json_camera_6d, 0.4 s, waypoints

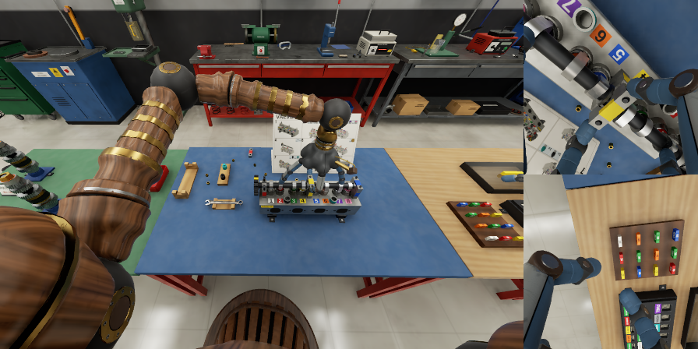R 862 110 485, 0 66 75, 79 -46 41, 39, tips 0 -29 179, 145 0 158, 0 29 178, -140 0 163. L 196 26 683, 0 66 75, -1 75 -66, 59, tips 0 39 178, 116 0 177, -1 -40 178, -116 0 177. Base. Head 10 48. Camera 697, 0 -66 -75
{"right": {"position": [0.862, 0.110, 0.485], "rotation": [-0.614, -0.588, 0.526, 0.789, -0.461, 0.406], "gripper": 0.039, "thumb": [0.000, -0.029, 0.179], "index": [0.145, 0.000, 0.158], "middle": [0.000, 0.029, 0.178], "ring": [-0.140, 0.000, 0.163]}, "left": {"position": [0.196, 0.026, 0.683], "rotation": [1.000, 0.009, -0.012, -0.015, 0.753, -0.657], "gripper": 0.059, "thumb": [0.000, 0.039, 0.178], "index": [0.116, 0.000, 0.177], "middle": [-0.001, -0.040, 0.178], "ring": [-0.116, 0.000, 0.177]}, "base": [0.000, 0.000, 0.000], "head": [0.176, 0.841]}

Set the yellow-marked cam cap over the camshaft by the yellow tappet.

{"right": {"position": [0.862, 0.110, 0.486], "rotation": [-0.614, -0.588, 0.526, 0.789, -0.460, 0.407], "gripper": 0.039, "thumb": [0.000, -0.029, 0.179], "index": [0.145, 0.000, 0.158], "middle": [0.000, 0.029, 0.178], "ring": [-0.146, 0.000, 0.157]}, "left": {"position": [0.195, 0.031, 0.690], "rotation": [1.000, 0.008, -0.013, -0.014, 0.752, -0.659], "gripper": 0.044, "thumb": [0.000, 0.034, 0.176], "index": [0.116, 0.000, 0.177], "middle": [0.000, -0.033, 0.176], "ring": [-0.116, 0.000, 0.177]}, "base": [0.000, 0.000, -0.001], "head": [0.176, 0.841]}
